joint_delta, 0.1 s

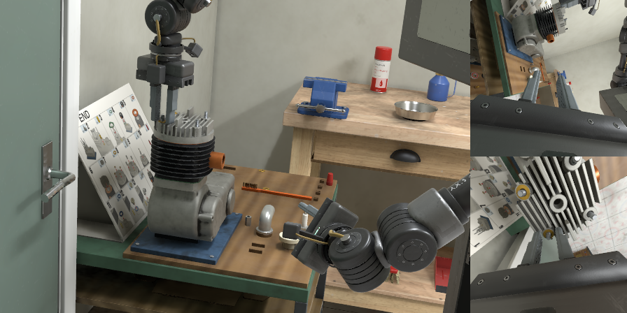R joints 97 -1 -131 41 -66 35 -86, 684 -159 1111, 0 0 -100, -68 73 0, 25. L joints 55 45 -97 64 4 67 -68, 536 225 1031, 1 -100 -9, -53 -8 84, 30. Torso joints 931. Base. Camera 1110 1360 1542, -35 -89 -31, -94 34 8

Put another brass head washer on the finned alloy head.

R519512514527488493503508 L500501500502500499500500 B500500500
